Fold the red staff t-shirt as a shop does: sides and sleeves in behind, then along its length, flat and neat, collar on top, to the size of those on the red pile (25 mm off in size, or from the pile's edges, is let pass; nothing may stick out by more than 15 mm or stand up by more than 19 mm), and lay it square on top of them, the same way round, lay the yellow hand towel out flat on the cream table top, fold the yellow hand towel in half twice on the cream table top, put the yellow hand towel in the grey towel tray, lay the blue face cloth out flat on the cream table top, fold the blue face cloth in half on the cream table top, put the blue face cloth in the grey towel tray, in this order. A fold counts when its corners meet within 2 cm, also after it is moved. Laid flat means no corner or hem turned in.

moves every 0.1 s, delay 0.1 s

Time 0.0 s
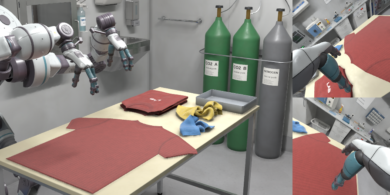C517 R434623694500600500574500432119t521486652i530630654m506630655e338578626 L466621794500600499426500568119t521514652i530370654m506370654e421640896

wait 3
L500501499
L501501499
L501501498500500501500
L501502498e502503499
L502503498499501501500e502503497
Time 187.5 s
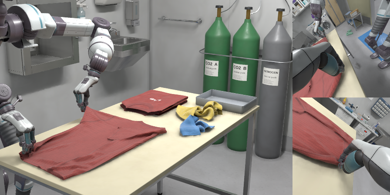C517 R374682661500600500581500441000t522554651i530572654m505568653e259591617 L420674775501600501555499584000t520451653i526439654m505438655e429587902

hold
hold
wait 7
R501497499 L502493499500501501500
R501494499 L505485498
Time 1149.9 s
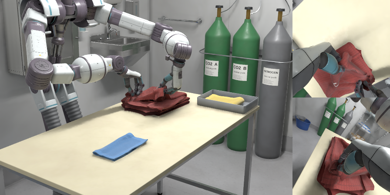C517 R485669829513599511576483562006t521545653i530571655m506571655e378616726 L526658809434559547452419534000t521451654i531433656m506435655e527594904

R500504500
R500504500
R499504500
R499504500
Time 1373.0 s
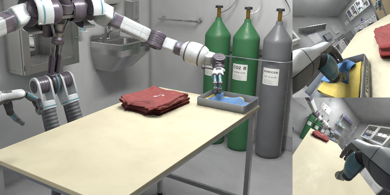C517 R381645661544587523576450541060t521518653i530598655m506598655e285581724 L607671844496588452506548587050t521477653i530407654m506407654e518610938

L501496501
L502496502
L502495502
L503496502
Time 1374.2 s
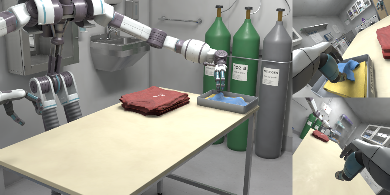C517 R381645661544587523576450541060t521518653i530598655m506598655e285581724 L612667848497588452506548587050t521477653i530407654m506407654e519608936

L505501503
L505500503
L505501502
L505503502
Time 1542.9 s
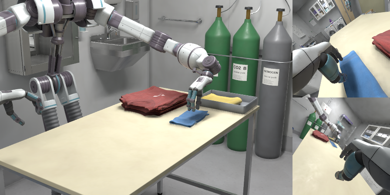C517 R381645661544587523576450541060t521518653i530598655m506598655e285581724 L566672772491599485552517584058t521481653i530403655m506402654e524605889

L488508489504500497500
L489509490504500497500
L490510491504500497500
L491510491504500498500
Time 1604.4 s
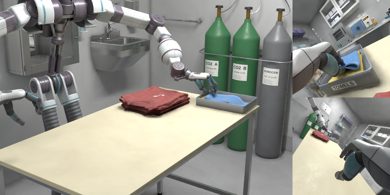C517 R381645661544587523576450541060t521518653i530598655m506598655e285581724 L602675850554581480424558529000t521455653i530435656m506436654e516588962

hold
L501499500t502487495i499511496m500501498
L502498499t501499498i499497499m500492499
L503497499t501509499i499492498m500485500
L504497499t501511500i499484499m500485500
L504497499t501511501i500484499m500490501
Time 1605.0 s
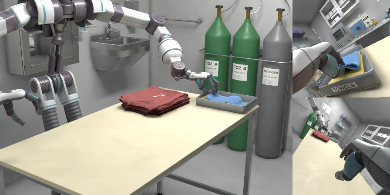C517 R381645661544587523576450541060t521518653i530598655m506598655e285581724 L603674850554581480424558529011t521459652i530430654m506425654e516588962

L502498499t500505501i500491501m500496501
L501498499t500501500i500498500
L501499500t500499500
Li500501500m500501500
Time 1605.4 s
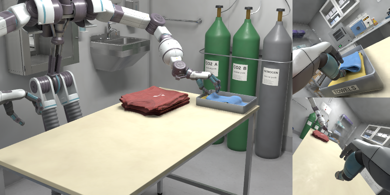C517 R381645661544587523576450541060t521518653i530598655m506598655e285581724 L604673850554581480424558529028t522466653i530418654m506418655e517587961

hold
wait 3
L499500500500500501500
L498500501
L497499501500500502500
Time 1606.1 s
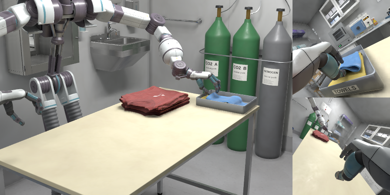C517 R381645661544587523576450541060t521518653i530598655m506598655e285581724 L603673850554582480423557529026t522466653i530418655m506419655e517587962

L496499502501500503500
L496498502501501503500
L495499502501501503500
L496499502501500503500
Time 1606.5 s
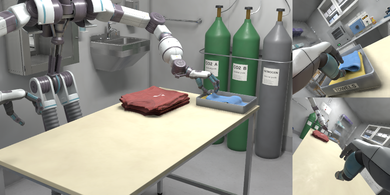C517 R381645661544587523576450541060t521518653i530598655m506598655e285581724 L601673851550584480421554530026t522466653i530418655m506419655e516585963

L496498502501500503500
L496497502501500503500
L496497501501500503500
L496496501501500502500
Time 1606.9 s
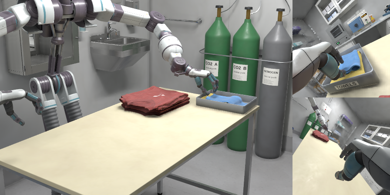C517 R381645661544587523576450541060t521518653i530598655m506598655e285581724 L599672852547586482419550530026t522466653i530418655m506419655e516584964

L497495501501501502500
L497495502501501502500
L497495502501501502500
L498496501501501502500
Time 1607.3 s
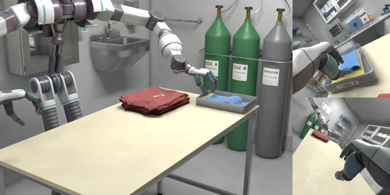C517 R381645661544587523576450541060t521518653i530598655m506598655e285581724 L598670852544588482418547532026t522466653i530418655m506419655e516582966

L499495501501501502500e501492501
L499495501
L499493501500501501500
L498495501500501502500
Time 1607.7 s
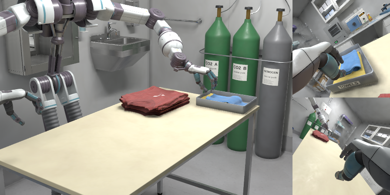C517 R381645661544587523576450541060t521518653i530598655m506598655e285581724 L597668853541589483417545534026t522466653i530418655m506419655e516579967

L499493501500501502500
L499494501501501501500
L499495501501501501500
L500495500500502501500
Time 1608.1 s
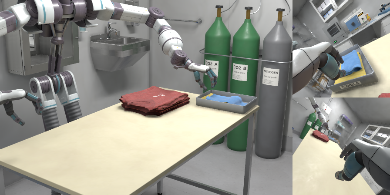C517 R381645661544587523576450541060t521518653i530598655m506598655e285581724 L596665853540590483417543535026t522466653i530418655m506419655e515577968

L500494501500502501500
L500494501
L500494501501501501500
L500495501
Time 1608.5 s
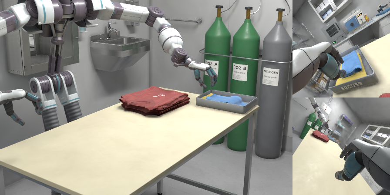C517 R381645661544587523576450541060t521518653i530598655m506598655e285581724 L596663853538591482417542537026t522466653i530418655m506419655e515575969

L500494501500502501500
L499495501
L499495501
L499497500500501500500
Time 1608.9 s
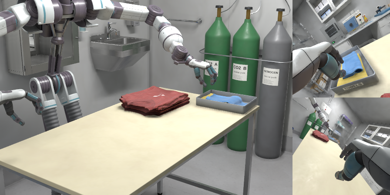C517 R381645661544587523576450541060t521518653i530598655m506598655e285581724 L596661854537591482418541539026t522466653i530418655m506419655e514574971

hold
hold
hold
L502501500500502500500
L503501500500504500500
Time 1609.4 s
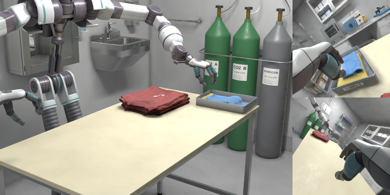C517 R381645661544587523576450541060t521518653i530598655m506598655e285581724 L596660854537591482418541540026t522466653i530418655m506419655e514573971

L505501500500507500500
L506500500500508500500
L506500500500509500500
L506501499500509500500
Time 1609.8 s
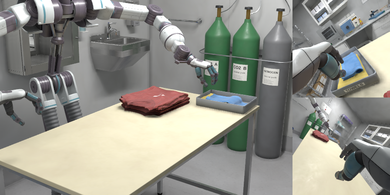C517 R381645661544587523576450541060t521518653i530598655m506598655e285581724 L598660853535591479422541547026t522466653i530418655m506419655e514573972

L507501499500509500500
L506501499500509500500
L506500500500509501500
L506501500500508501500
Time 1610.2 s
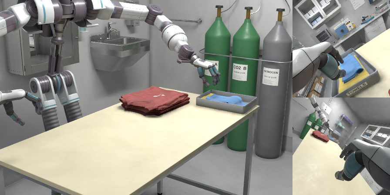C517 R381645661544587523576450541060t521518653i530598655m506598655e285581724 L600661853532591474429541558026t522466653i530418655m506419655e514572972

L506500499500509500500
L506502499500509500500
L506501499500509500500
L506502499500510500500
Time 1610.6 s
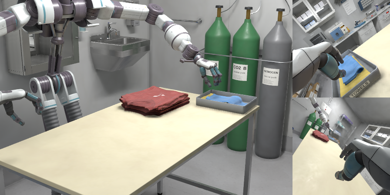C517 R381645661544587523576450541060t521518653i530598655m506598655e285581724 L603661852528592471437540567026t522466653i530418655m506419655e515572971

L506501499500510500500
L506501499500510500500
L506501499500510500500
L506503500500511501500
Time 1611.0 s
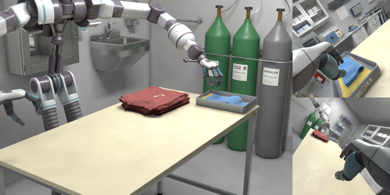C517 R381645661544587523576450541060t521518653i530598655m506598655e285581724 L605662852523591467448540575026t522466653i530418655m506419655e518568967

L506503500500511501500
L506503499500511500500
L506503499500510500500
L506503499500510500500
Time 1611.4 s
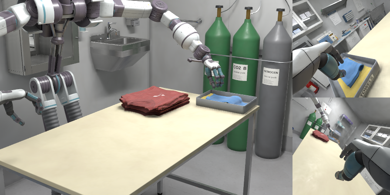C517 R381645661544587523576450541060t521518653i530598655m506598655e285581724 L608663851517591463463540584026t522466653i530418655m506419655e522565959

L506503500500511500500
L505504499500511501500
L506504499500511501500
L506504499500511500500
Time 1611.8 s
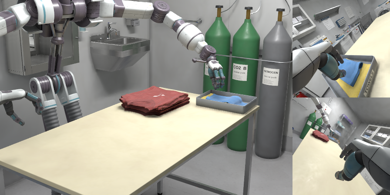C517 R381645661544587523576450541060t521518653i530598655m506598655e285581724 L609664851511591461475541588026t522466653i530418655m506419655e525566954

L505504499500510500500
L503503499500507500500
L502502499501504500500
L501500500501502500500
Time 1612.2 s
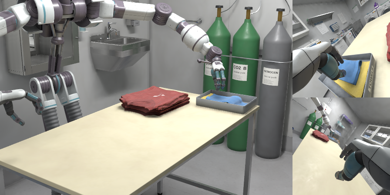C517 R381645661544587523576450541060t521518653i530598655m506598655e285581724 L611666851505591460489541591026t522466653i530418655m506419655e528569945

hold
hold
hold
L501500500500501500500
L501500501502503500500
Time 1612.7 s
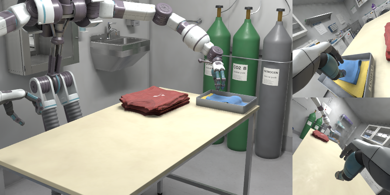C517 R381645661544587523576450541060t521518653i530598655m506598655e285581724 L611666850504592460490540591026t522466653i530418655m506419655e528569945

L501500501504506499500
L502500501505509499500
L502500502506511499500
L502499501507513498500
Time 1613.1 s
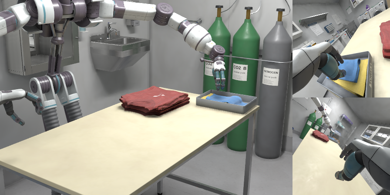C517 R381645661544587523576450541060t521518653i530598655m506598655e285581724 L612666851502594465500535594026t522466653i530418655m506419655e530569938

L503499502509514498500
L502499501509514499500
L502499501509514499500
L502499501509515498500
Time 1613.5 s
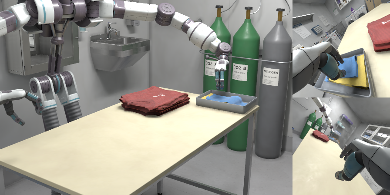C517 R381645661544587523576450541060t521518653i530598655m506598655e285581724 L612665852499597475518525595026t522466653i530418655m506419655e533568930

L502499502509515498500
L502500502508514498500
L502500501508513499500e501508471
L501500501508511499500
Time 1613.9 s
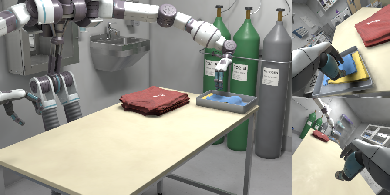C517 R381645661544587523576450541060t521518653i530598655m506598655e285581724 L613665854498599487539513591026t522466653i530418655m506419655e535569917

L501500500506509499500
L501499501504506499500
L500500501502503500500
L500500500501501500500
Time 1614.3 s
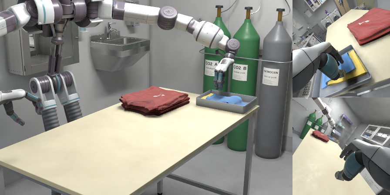C517 R381645661544587523576450541060t521518653i530598655m506598655e285581724 L614665855498600496551504586026t522466653i530418655m506419655e535571909

hold
hold
Lt500501500i500499500m500499500
L499500500t500504500i500496500m500495500
L498500501499500500500t500508500i500493500m500492500
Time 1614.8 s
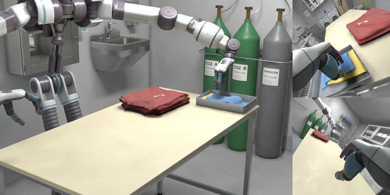C517 R381645661544587523576450541060t521518653i530598655m506598655e285581724 L614665855498600497552504585027t522466653i530418655m506419655e535572908

L497500502498500501500t500510500i500490500m500490500
L495500501t500511500i500489500m500490500
L494500501498500501500t500511500i500489500m500489500
L494499501498500501500t500511500i500489500m500489500
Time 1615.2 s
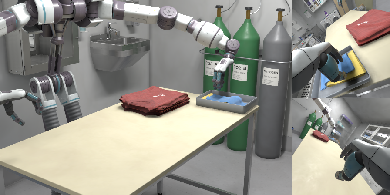C517 R381645661544587523576450541060t521518653i530598655m506598655e285581724 L612665855497600495552505585048t521476653i530407655m506408655e535571910

L495500502498500502500t500511500i500490500m500489500
L495500501498500502500t500511500i500489500m500489500
L495501501498500501500t500511500i500489500m500489500
L495500501498500501500t500511500i500489500m500489500
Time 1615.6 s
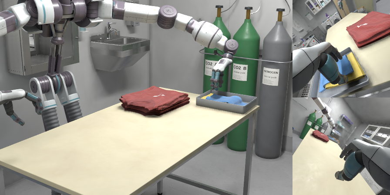C517 R381645661544587523576450541060t521518653i530598655m506598655e285581724 L610665855495600492552509585076t521490653i530394655m506393655e535570914

L494500502498500501500t500511500i500490500m500490500
L494500502498500501500t500511500i500491500m500490500
L495500501498500502500i500493500
L495500501498499502500i500497500
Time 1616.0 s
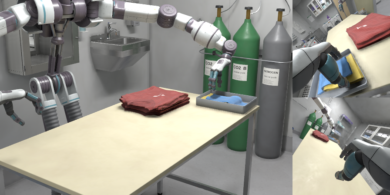C517 R381645661544587523576450541060t521518653i530598655m506598655e285581724 L607665856494599489552512585105t521505653i530379655m506380655e535569918

L495500501498499501500
L495499501497500501500
L494499501497500502500
L494500501498500502500
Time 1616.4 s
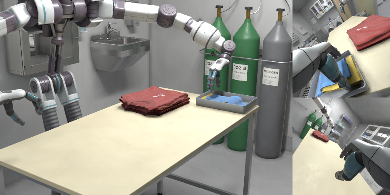C517 R381645661544587523576450541060t521518653i530598655m506598655e285581724 L605665856492599486551516585111t521508653i530376655m506376655e534569921

L495500501498500501500
L495501501498500501500
L494501502497500502500
L494501501497500502500
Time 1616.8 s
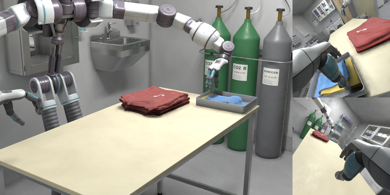C517 R381645661544587523576450541060t521518653i530598655m506598655e285581724 L603665856490598483550520584111t521508653i530376655m506376655e534569924

L495501501497499502500
L495501500497499502500
L495502501497500502500
L495502500497500502500
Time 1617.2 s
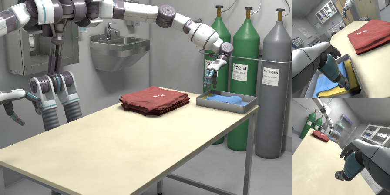C517 R381645661544587523576450541060t521518653i530598655m506598655e285581724 L600665857487597478549525584111t521508653i530376655m506376655e533571926

L495502500497499502500
L495502500497499501500
L496502500498500501500
L497501500498500501500
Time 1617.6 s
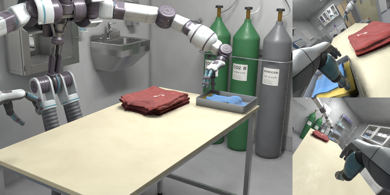C517 R381645661544587523576450541060t521518653i530598655m506598655e285581724 L598666856485595474548530583111t521508653i530376655m506376655e533572928

L498501500498500501500
hold
hold
hold
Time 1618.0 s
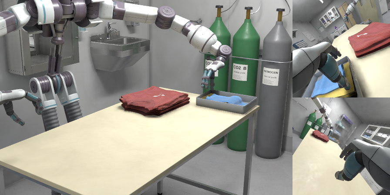C517 R381645661544587523576450541060t521518653i530598655m506598655e285581724 L597666856484595472547532582111t521508653i530376655m506376655e532573929

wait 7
L500501500
L499503500
L499505500
L499506500
L500506499
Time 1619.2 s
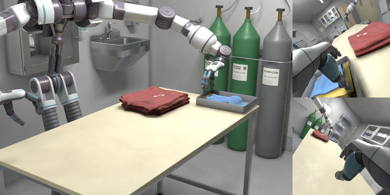C517 R381645661544587523576450541060t521518653i530598655m506598655e285581724 L597668856484595472547532582111t521508653i530376655m506376655e532574928

L500506499
L499505499
L499505500
L500504500
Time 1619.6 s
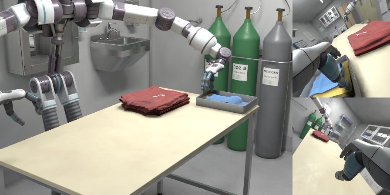C517 R381645661544587523576450541060t521518653i530598655m506598655e285581724 L596670856484595472547532582111t521508653i530376655m506376655e532575927

L500503500
L500503500
L500504500
L500504500
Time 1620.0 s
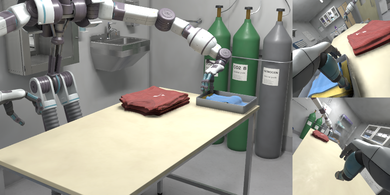C517 R381645661544587523576450541060t521518653i530598655m506598655e285581724 L596672856484595472547532582111t521508653i530376655m506376655e532576927

L500504500
L500504500
L500504500
L500505500
